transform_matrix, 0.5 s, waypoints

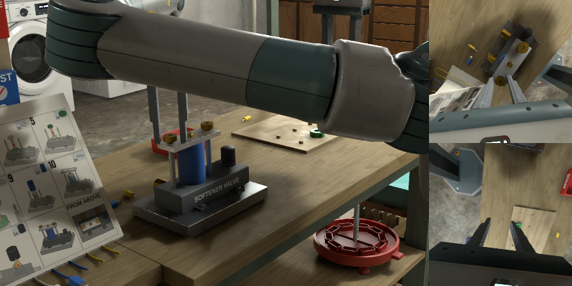R 508 -288 239, 0 0 -100, 100 -1 0, 56. L 581 206 178, 0 0 -100, -76 -65 0, 38. Base. Camera -237 949 538, 65 -69 -32, -74 -68 -4
right matrix: 0.008 1.000 0.003 0.508 1.000 -0.008 -0.003 -0.288 -0.003 0.003 -1.000 0.239; gripper: 0.056
left matrix: 0.651 -0.759 -0.002 0.581 -0.759 -0.651 -0.001 0.206 0.000 0.003 -1.000 0.178; gripper: 0.038
base: 0.000 0.000 0.000

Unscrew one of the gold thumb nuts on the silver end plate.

right matrix: 0.008 1.000 0.003 0.508 1.000 -0.008 -0.004 -0.288 -0.004 0.003 -1.000 0.239
left matrix: -0.500 -0.866 -0.003 0.581 -0.866 0.500 -0.005 0.206 0.006 0.000 -1.000 0.178
